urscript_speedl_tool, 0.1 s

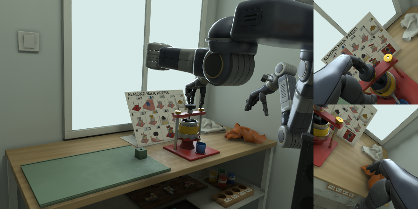R 505 229 1228, 0 100 0, -50 0 87, 96, tips 15 -12 123, 21 106 124, 4 106 125, -13 107 122, -28 104 102. L 200 205 1209, -3 100 7, 46 8 -88, 62, tips 15 -8 124, 23 -85 126, 6 -86 125, -10 -40 66, -21 -39 59. Base. Camera 452, 1 18 98, 100 -6 0

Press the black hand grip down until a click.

speedl(in_tool([-0.003, 0.012, 0.006, 0.00, 0.00, 0.00]), a=5) # right
rq_move(0) # right
set_thumb([0.000, 0.000, 0.000]) # right
set_index([0.000, 0.000, 0.000]) # right
set_middle([0.000, 0.000, 0.000]) # right
set_ring([0.000, 0.000, 0.000]) # right
set_little([0.000, 0.000, 0.000]) # right
speedl(in_tool([0.004, -0.038, -0.101, 0.00, 0.00, 0.00]), a=5) # left
rq_move(89) # left
set_thumb([0.000, 0.000, 0.000]) # left
set_index([0.010, -0.012, -0.001]) # left
set_middle([0.000, 0.000, 0.000]) # left
set_ring([0.000, 0.000, 0.000]) # left
set_little([0.000, 0.000, 0.000]) # left
set_base([0.000, 0.000, 0.00])
